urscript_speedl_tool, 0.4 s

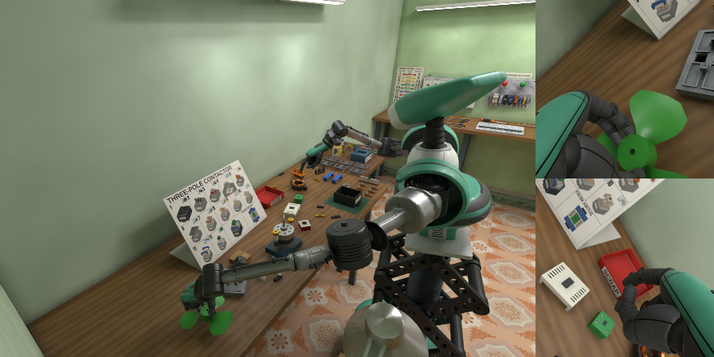R 197 579 1239, 0 100 1, -99 0 12, 0, tips 33 78 94, 29 110 121, 5 40 64, -10 37 58, -22 37 55. L -208 712 591, 3 100 0, 73 -3 -68, 32, tips 15 -21 125, 24 -69 126, 6 -66 125, -10 -43 55, -22 -42 51. Base. Camera 1578, -2 44 90, 100 4 0

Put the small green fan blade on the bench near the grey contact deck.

speedl(in_tool([0.000, 0.000, 0.000, 0.00, 0.00, 0.00]), a=5) # right
rq_move(255) # right
set_thumb([0.000, 0.000, 0.000]) # right
set_index([0.000, 0.000, 0.000]) # right
set_middle([0.000, 0.000, 0.000]) # right
set_ring([0.000, 0.000, 0.000]) # right
set_little([0.000, 0.000, 0.000]) # right
speedl(in_tool([0.008, -0.001, 0.083, -0.04, 0.04, -0.23]), a=5) # left
rq_move(212) # left
set_thumb([-0.002, -0.006, -0.001]) # left
set_index([0.000, 0.000, 0.000]) # left
set_middle([0.000, 0.000, 0.000]) # left
set_ring([0.000, 0.000, 0.000]) # left
set_little([0.000, 0.000, 0.000]) # left
set_base([0.000, 0.000, 0.000])
